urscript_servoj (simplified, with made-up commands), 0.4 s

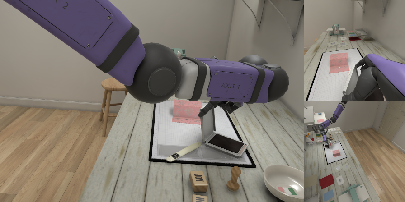R joints 43 43 48 -75 -45 54, 572 -212 112, 2 57 -82, 98 -16 -8, 53, tips 14 -3 122, 16 96 121, 7 32 71, -8 29 65, -17 31 57. Torso joints 350. Base. Camera -155 -371 434, 83 41 -39, 46 -89 4
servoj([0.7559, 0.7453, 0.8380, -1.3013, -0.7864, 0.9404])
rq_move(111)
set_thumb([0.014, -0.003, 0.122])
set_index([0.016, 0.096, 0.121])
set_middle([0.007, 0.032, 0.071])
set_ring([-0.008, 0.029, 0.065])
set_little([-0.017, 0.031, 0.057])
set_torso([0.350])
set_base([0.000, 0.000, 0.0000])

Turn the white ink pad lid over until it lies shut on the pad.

servoj([0.7907, 0.8082, 0.6703, -1.3058, -0.7009, 0.8928])
rq_move(119)
set_ring([-0.008, 0.029, 0.064])
set_little([-0.016, 0.031, 0.058])
set_base([0.000, 0.000, -0.0002])
